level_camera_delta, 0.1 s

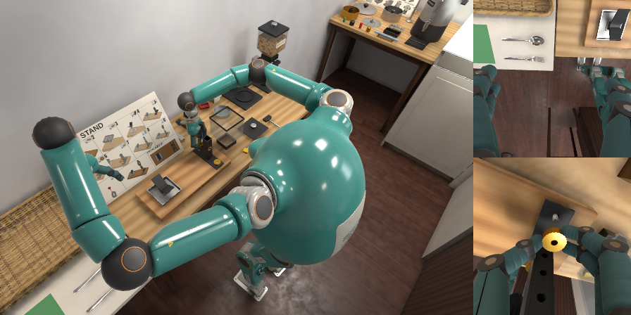R -122 970 834, 16 99 -5, 29 0 96, 20, tips 0 -18 145, 12 19 146, -12 19 146. L -349 680 400, 1 100 1, 68 -1 73, 126, tips 0 75 145, 12 -74 147, -12 -74 147. Base. Camera 1059, 3 79 62, 100 -4 0

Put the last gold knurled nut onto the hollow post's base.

R501507500500501500485t500513495i500490496m500490496 L500500500
